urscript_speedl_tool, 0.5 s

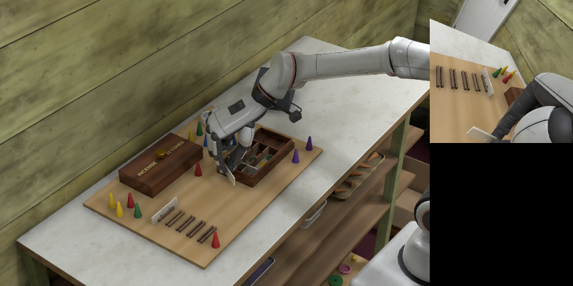R 8 1102 1404, -10 99 1, -96 -10 -25, 0, tips 21 56 177, 24 75 178, 9 64 89, -15 61 80, -31 60 72. Camera 1182, -1 59 81, 100 2 0

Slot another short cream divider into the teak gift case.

speedl(in_tool([-0.080, -0.095, -0.022, -0.03, 0.04, -0.71]), a=5)
rq_move(254)
set_thumb([0.000, 0.000, 0.000])
set_index([0.000, 0.000, 0.000])
set_middle([0.000, 0.000, 0.000])
set_ring([0.000, 0.000, 0.000])
set_little([0.000, 0.000, 0.000])
